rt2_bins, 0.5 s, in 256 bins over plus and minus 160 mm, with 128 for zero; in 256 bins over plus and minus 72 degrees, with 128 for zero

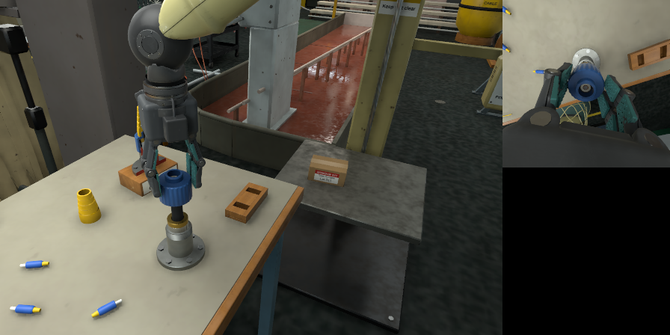R 783 -233 181, 0 0 -100, -30 -95 -1, 57. Camera 346 19 513, 60 -60 -53, -69 -72 4

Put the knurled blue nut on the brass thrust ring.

0 128 128 82 128 128 128 146
